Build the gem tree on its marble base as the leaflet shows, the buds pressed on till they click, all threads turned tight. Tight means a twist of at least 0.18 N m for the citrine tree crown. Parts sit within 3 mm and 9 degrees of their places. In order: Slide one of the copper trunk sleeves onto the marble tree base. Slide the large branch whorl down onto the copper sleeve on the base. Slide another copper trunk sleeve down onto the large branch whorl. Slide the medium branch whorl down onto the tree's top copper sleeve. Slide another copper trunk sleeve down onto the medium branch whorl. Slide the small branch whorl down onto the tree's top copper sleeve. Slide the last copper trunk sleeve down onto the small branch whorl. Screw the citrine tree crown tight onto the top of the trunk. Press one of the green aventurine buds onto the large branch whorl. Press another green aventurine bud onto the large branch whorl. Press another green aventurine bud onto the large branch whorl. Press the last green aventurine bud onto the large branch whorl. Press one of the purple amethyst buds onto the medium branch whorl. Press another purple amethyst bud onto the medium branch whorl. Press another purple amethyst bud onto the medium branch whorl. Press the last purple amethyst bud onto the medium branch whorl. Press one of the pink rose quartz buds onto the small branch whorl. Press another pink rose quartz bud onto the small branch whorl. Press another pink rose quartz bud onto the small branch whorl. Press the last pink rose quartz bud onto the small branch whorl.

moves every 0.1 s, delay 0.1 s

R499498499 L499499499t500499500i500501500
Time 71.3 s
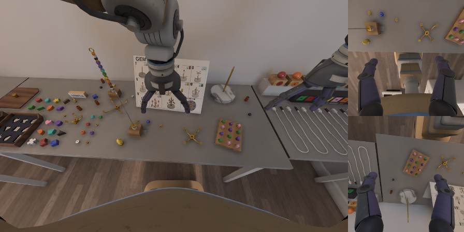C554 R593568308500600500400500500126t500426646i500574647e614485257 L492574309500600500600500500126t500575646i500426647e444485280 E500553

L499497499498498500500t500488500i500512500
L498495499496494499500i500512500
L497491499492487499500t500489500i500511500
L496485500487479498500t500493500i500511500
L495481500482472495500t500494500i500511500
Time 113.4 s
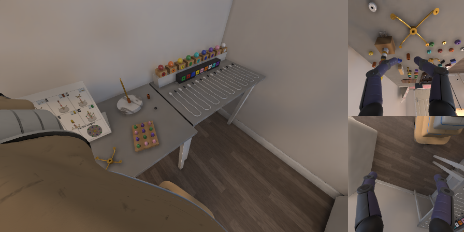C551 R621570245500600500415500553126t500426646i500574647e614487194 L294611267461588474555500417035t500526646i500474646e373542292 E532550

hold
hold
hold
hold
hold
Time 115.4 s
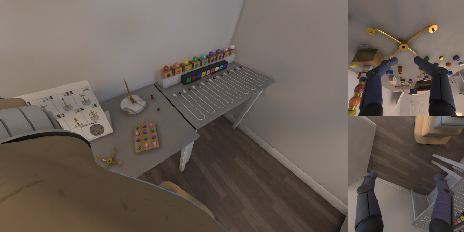C551 R621570245500600500415500553126t500426646i500574647e613487192 L296631268461588474555500417035t500526646i500474646e374550293 E532550

L499517501
L499518501501501500500
L500516500
L501512499
L500506499
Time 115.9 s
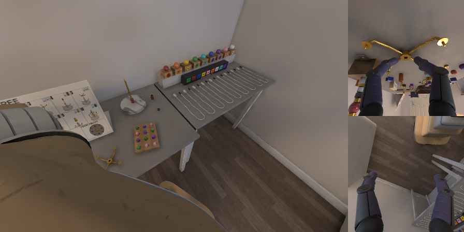C551 R621570245500600500415500553126t500426646i500574647e613487192 L296640269461589475555500416035t500526646i500474646e374557286 E532550

hold
hold
hold
hold
Lt500495500i500505500
hold
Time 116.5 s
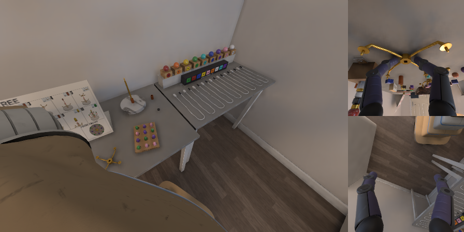C551 R621570245500600500415500553126t500426646i500574647e613487192 L295641269461588475555500416034t500526646i500475646e373557285 E532550

Lt500495500
Lt500495500i500505500
Lt500495500i500504500
Lt500495500i500505500
Lt500494500i500505500
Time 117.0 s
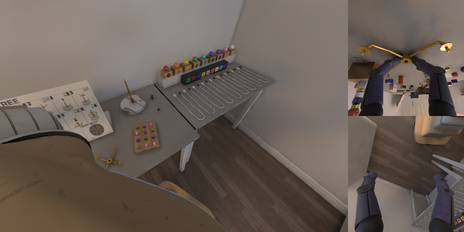C551 R621570245500600500415500553126t500426646i500574647e613487192 L295641269461588475555500416021t500519647i500481647e373557285 E532550

Lt500493497i500510496
Lt500486494i500520491
Lt500481491i500528486
hold
Lt500480491
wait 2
L500496499
L500490499
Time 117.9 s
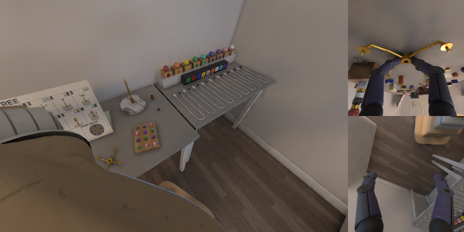C551 R621570245500600500415500553126t500426646i500574647e613487192 L295641269461589475555500416018t500517646i500483646e374557286 E532550

L500479500500499501500t500486495i500520492
L500468501500497501500t500492497i500512496
L499457502500494500500t500491497i500514495
L499450503499491499500t500488496i500517494
L505454505499487499500t500486495i500520492
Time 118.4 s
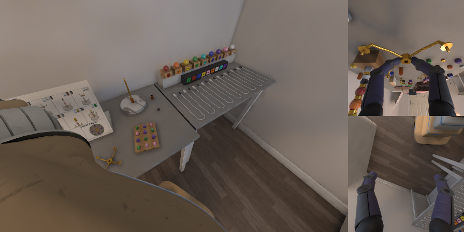C551 R621570245500600500415500553126t500426646i500574647e613487192 L295626270462588473560501420019t500518646i500483646e373547292 E532550

L511461507500484500500t500484493i500522490
L520467511501480501500t500482492i500525488
L533473514500474500500t500481492i500528487e515470532
L545479516500469499500t500481492e520464539
L556485518500467498500e523467534
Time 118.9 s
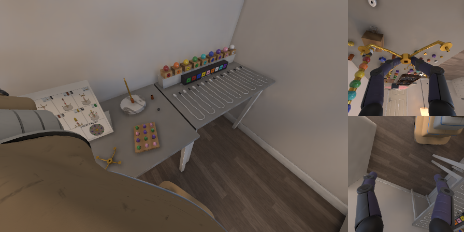C551 R621569245500600500415500553126t500426646i500574647e613486192 L308607277477588459588501453018t500517646i500483646e379531304 E532550

L557488518500466499500
L556488518499465499500
L555489517500466499500
L554488517500466499500
L555487517500465499500
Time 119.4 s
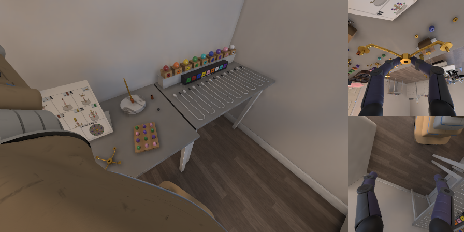C551 R621570245500600500415500553126t500426646i500574647e613486191 L339601287506589454599501514018t500517646i500483646e389518314 E532550

L554487516500466499500
L554487516500465499500
L555487517500465499500
L554488516500466499500
L554487515500465499500
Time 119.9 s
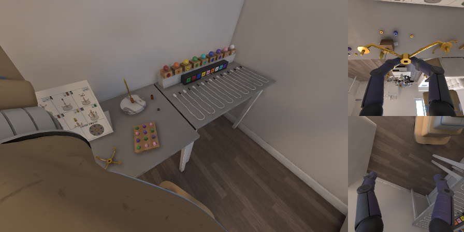C551 R621570245500600500415500553126t500426646i500574647e613486191 L365595296530589465576500565018t500517646i500483646e397502313 E532550

L553487517500465499500e516477496
L553487519500464499500e519482501
L548488524500461499500e518485501
L543489530501458499500e517486500
L535490535501456499500e517486499
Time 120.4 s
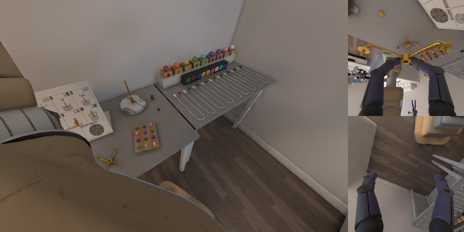C551 R621570245500600500415500553126t500426646i500574647e613486191 L395589310546589496509500600018t500517646i500483646e408491313 E532550

L530490541500453499500
L528490545500451499500
L527490546501451499500
L528490547501450500500
L528490547501450500500
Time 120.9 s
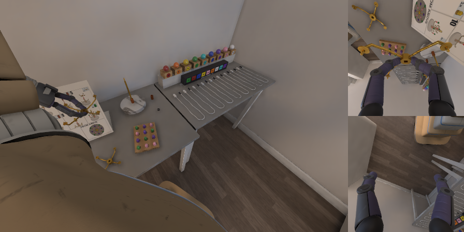C551 R621570245500600500415500553126t500426646i500574647e613487191 L409585333535589530435500576018t500517646i500483646e424482312 E532550

L528490547501451500500
L526491547501453500500
L523493547501455500500e588518502
L521496550501456500500e580525496
L517498553501458500500e564531497
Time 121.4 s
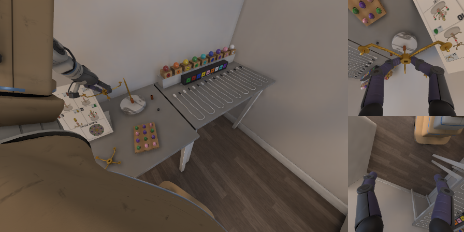C551 R621570245500600500415500553126t500426646i500574647e612486191 L421581360499589546400500498018t500517646i500483646e466487313 E532550

L513501557501459500500e544535504
L511503558502460500500e524533512
L508504553502465500500e505526517
L505502542502472500500
L502501527501481500500
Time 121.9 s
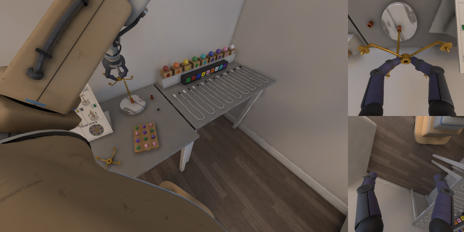C551 R621570245500600500415500553126t500426646i500574647e612487190 L427583388469589534425500434018t500517646i500483646e476501319 E532550

L501499515501489500500
L500498506
hold
L499499499
hold
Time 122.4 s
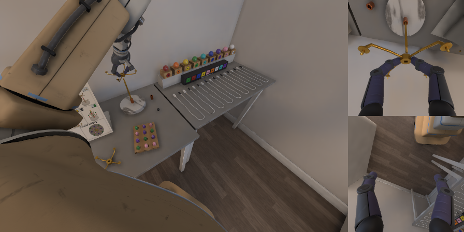C551 R621570245500600500415500553126t500426646i500574647e612486190 L428584394465588531435500424018t500517646i500483646e474503321 E532550

hold
hold
L498499499
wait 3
L500500498
L501502496
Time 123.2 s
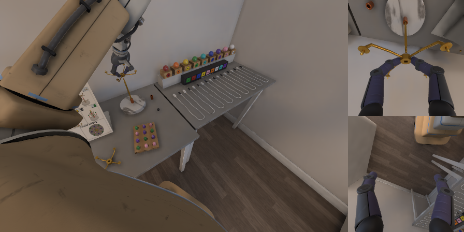C551 R621570245500600500415500553126t500426646i500574647e612486191 L428584394465588531435500424018t500517646i500483646e474503322 E532550

L500503497
L500504498
L499506499
L499508499
L499511499
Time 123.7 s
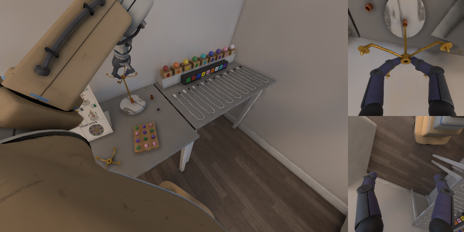C551 R621570245500600500415500553126t500426646i500574647e612486191 L428588393465588531435500424018t500517646i500483646e475505322 E532550

L499512499
L499510499
L500508499t500484494i500524489
L500504499t500490496i500516493
Lt500492497i500513495
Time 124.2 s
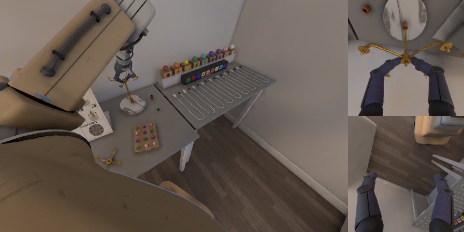C551 R621570245500600500415500553126t500426646i500574647e612486190 L428593393465588531435500424018t500518646i500483646e475509324 E532550

hold
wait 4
L500498499
hold
hold
hold
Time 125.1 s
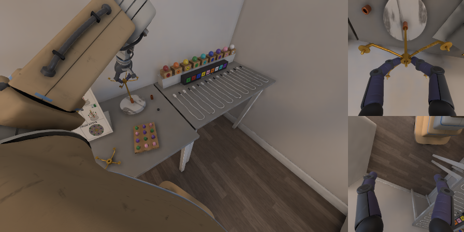C551 R621570245500600500415500553126t500426646i500574647e612486191 L428593393465588531435500424019t500518646i500483646e475508323 E532550

L499519499
L499539499
L499546499t500490497i500514495
L499546499t500488495i500517493
L499546499t500486495i500520492
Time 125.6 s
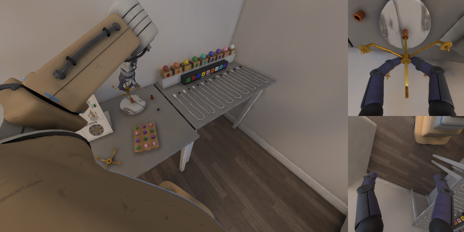C551 R621570245500600500415500553126t500426646i500574647e612486190 L428614393465588530435500424018t500518646i500483646e475521328 E532550

L500543499t500484494i500523490
L499529499t500483493i500525489
L499513499t500481492i500528487
L500503498t500487495i500520492
Lt500492497i500513495
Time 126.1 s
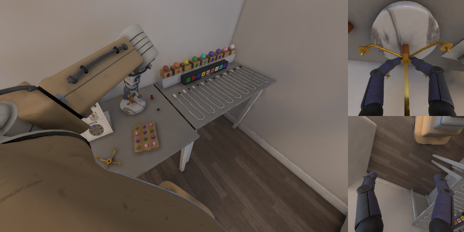C551 R621570245500600500415500553126t500426646i500574647e612486191 L428625393464588531435500424018t500518646i500483646e474530330 E532550

L500500499500500500500t500490496i500516494
Lt500488495i500519492
Lt500490496i500515494
Lt500496499i500505499
Lt500501500i500499500
Lt500503500i500497500
Lt500505500i500495500
Lt500507500i500493500
Lt500505500
